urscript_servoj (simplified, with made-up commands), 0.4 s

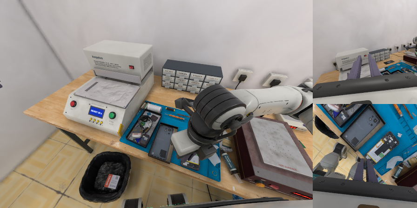R joints 80 37 -77 140 -90 100 87, 262 -120 93, 0 0 -100, 25 -97 -1, 9. L joints 57 129 -71 126 30 47 -115, 377 345 355, 73 -68 1, -68 -73 0, 24. Torso joints 264. Base. Head -5 46. Camera 150 -7 484, 69 -6 -72, -9 -100 0
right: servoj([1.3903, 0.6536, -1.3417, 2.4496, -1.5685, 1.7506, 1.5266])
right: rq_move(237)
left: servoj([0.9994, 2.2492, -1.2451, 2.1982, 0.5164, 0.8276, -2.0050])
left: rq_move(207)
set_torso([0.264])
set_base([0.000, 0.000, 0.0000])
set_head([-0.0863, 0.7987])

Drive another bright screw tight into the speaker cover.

right: servoj([1.4011, 0.6469, -1.3460, 2.4429, -1.5593, 1.7532, 0.5731])
right: rq_move(255)
left: servoj([0.9982, 2.2511, -1.2401, 2.1976, 0.5168, 0.8280, -2.0004])
set_torso([0.262])
